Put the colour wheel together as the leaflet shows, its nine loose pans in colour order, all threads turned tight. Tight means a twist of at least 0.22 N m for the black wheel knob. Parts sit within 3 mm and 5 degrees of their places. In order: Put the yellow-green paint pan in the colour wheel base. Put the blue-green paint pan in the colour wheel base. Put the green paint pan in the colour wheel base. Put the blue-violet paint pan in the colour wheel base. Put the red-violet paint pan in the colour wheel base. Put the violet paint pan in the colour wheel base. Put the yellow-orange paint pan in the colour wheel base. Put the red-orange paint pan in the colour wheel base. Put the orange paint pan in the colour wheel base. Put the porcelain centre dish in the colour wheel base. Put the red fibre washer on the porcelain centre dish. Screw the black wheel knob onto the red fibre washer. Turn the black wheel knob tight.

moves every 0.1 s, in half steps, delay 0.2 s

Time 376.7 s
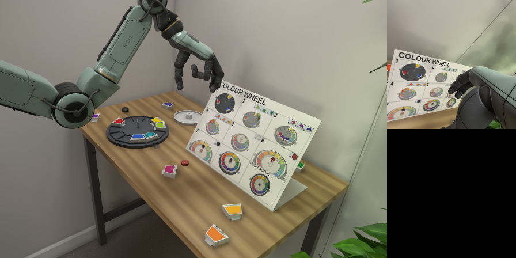C528 R506576458503600498600497501078t519508649i531604650m508605650r487548580e424581421

R457564403500466502500
R457562401498466502500
R457562401498466502500
R457562403500464502500
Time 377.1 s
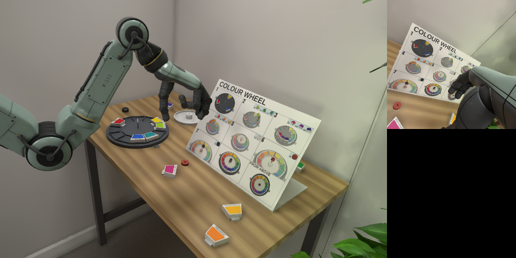C528 R496590436506600499596495527078t519508649i531604650m508605650r487548580e415600401

R457562403500464502500
R457560407500464500500
R462556414500466500500
R466552422500468502500
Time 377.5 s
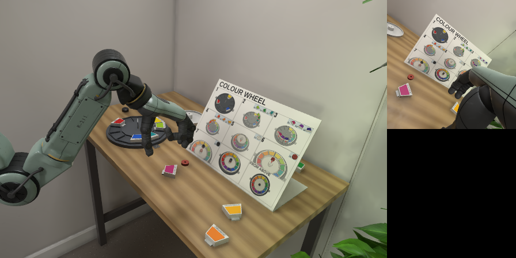C528 R485605412507600500583495555078t519508649i531604650m508605650r487548580e400613380

R471546432500470502500
R478536447500478502500
R490518473500490502500
hold
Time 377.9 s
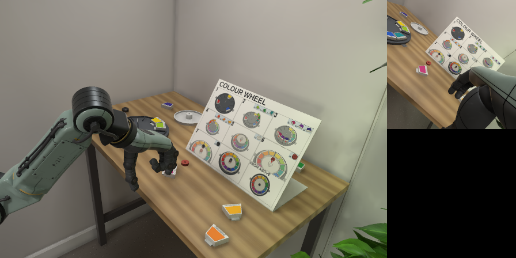C528 R478616396507600502568494573078t519508649i531604650m508605650r487548580e392617372

hold
hold
R500496500
R500484498e500486500
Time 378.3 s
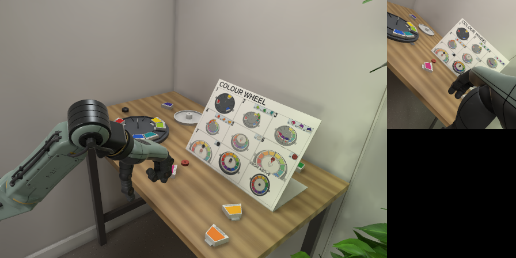C528 R477617394506600502566494575078t519508649i531604650m508605650r487548580e392617372

R500472500e498470500
R500462500e498460500
R500454500e502458500
R500448500e506456500
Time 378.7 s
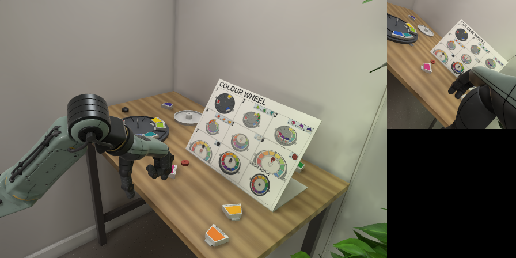C528 R477613394506600502566494575078t519508649i531604650m508605650r487548580e392611372

R500450500e506456500
R500456500e502458500
R500460500e500460500
R500462500e498460500
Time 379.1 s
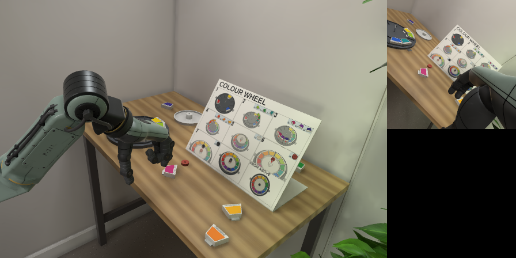C528 R477602394506600502566494575078t519508649i531604650m508605650r487548580e393601372

R500462500e498460500
R498460500e498460500
R500460500e498460500
R500460500e498460500
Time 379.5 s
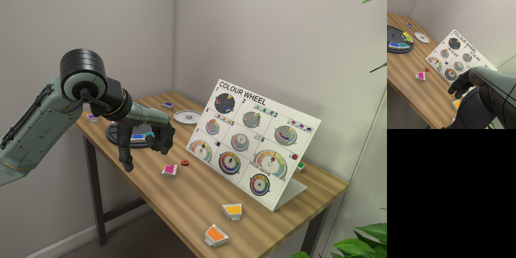C528 R477594394506600502566494575078t519508649i531604650m508605650r487548580e393595372

R500458500e500460500
R500460500e500460500
R500460500e500460500
R500460500e500460500
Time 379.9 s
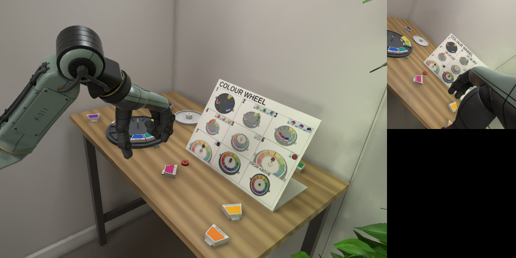C528 R477584394506600502566494575078t519508649i531604650m508605650r487548580e393583372

R500462500e498460500
R500472502e492462501
R498484500e492476501
R500494500
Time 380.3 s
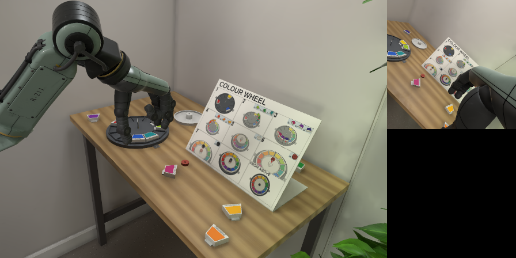C528 R477576394506600502566494575078t519508649i531604650m508605650r487548580e393577372

R500498500
hold
hold
hold
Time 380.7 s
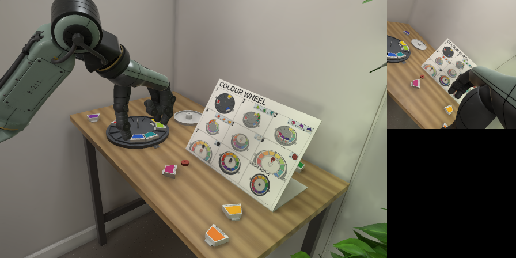C528 R477574394506600502566494575078t519508649i531604650m508605650r487548580e392574372

B500500493
B500500482
B500500474
B500500476
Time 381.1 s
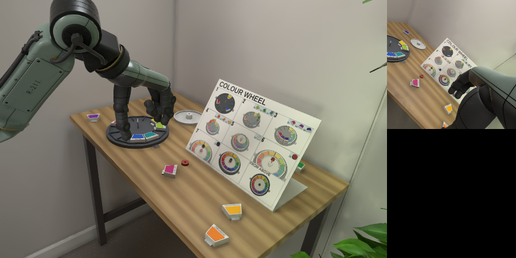C528 R478574392506600502567494574078t519508649i531604650m508605650r487548580e392574371

B500500488
B503500497
B509500501
B515500501
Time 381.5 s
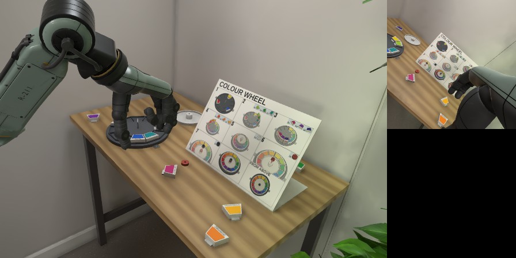C528 R479574385506600502571494570078t519508649i531604650m508605650r487548580e393574369

B521500501
B527500500
B533500500
B538500500
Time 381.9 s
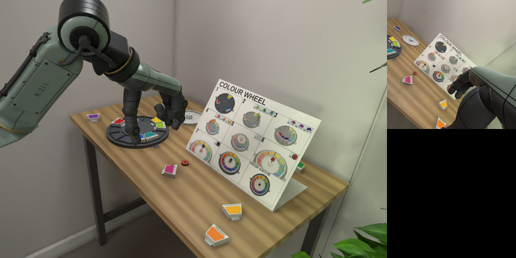C528 R486574390506600502571494570078t519508649i531604650m508605650r487548580e400574374

B542500500
B547500500
B552500500
B555500500
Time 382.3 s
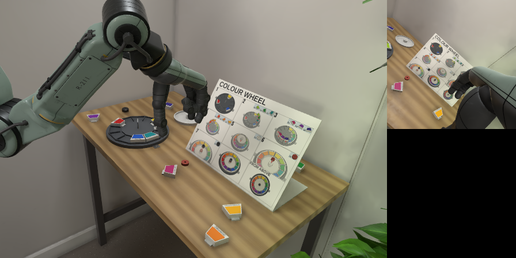C528 R499574400506600502571494570078t519508649i531604650m508605650r487548580e410574382

B557500500
B560500500
B562500500
B564500500
